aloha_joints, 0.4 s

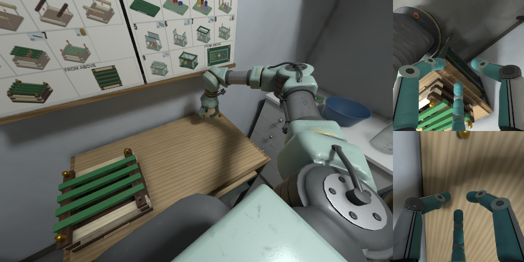R joints 95 58 -108 84 -118 80 32, 565 -443 218, 20 -8 -98, -87 44 -21, 31, tips 0 -23 147, 21 12 147, -21 12 146. L joints 118 88 -111 134 133 -115 -23, 300 402 297, 0 0 -100, 29 96 0, 49, tips 0 33 147, 28 -17 146, -28 -16 147. Torso joints 429. Base. Head -34 46. Camera 91 -46 716, 57 -40 -72, -57 -82 0
[2.054, 1.534, -1.945, 2.335, 2.320, -1.999, -0.407, 0.35, 0.000, 0.033, 0.147, 0.028, -0.017, 0.146, -0.028, -0.016, 0.147, 1.658, 1.020, -1.886, 1.473, -2.068, 1.402, 0.552, 0.22, 0.000, -0.023, 0.147, 0.021, 0.012, 0.147, -0.021, 0.012, 0.146, 0.429, 0.000, 0.000, 0.000, -0.601, 0.798]

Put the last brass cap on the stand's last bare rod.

[2.053, 1.534, -1.945, 2.335, 2.320, -1.999, -0.407, 0.35, 0.000, 0.033, 0.147, 0.028, -0.017, 0.147, -0.028, -0.017, 0.147, 1.575, 1.083, -1.854, 1.185, -1.885, 1.244, -0.090, 0.22, 0.000, -0.024, 0.147, 0.021, 0.012, 0.147, -0.021, 0.012, 0.146, 0.429, 0.000, 0.000, 0.000, -0.600, 0.797]
